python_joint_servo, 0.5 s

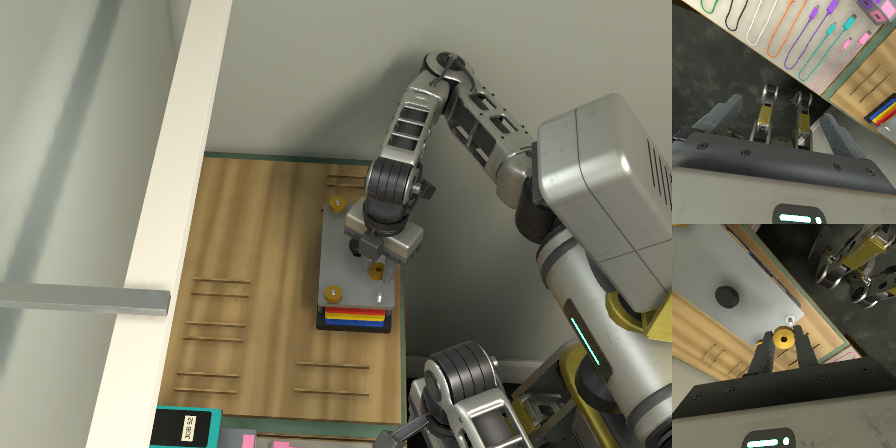R joints 88 85 -76 139 -81 99 17, 278 -297 975, 0 -1 -100, -61 79 -1, 27. L joints 109 30 -82 111 -68 100 -95, 347 75 1076, 0 0 -100, 0 -100 0, 110. Torso joints 383. Base. Camera 655 486 2103, -23 -60 -76, -95 31 4
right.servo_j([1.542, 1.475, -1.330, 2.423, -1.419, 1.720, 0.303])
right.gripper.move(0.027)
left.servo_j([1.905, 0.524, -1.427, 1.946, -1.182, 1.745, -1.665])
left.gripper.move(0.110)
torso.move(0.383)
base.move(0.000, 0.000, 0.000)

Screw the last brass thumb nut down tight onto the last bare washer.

right.servo_j([1.506, 1.448, -1.307, 2.442, -1.421, 1.711, -0.094])
right.gripper.move(0.001)
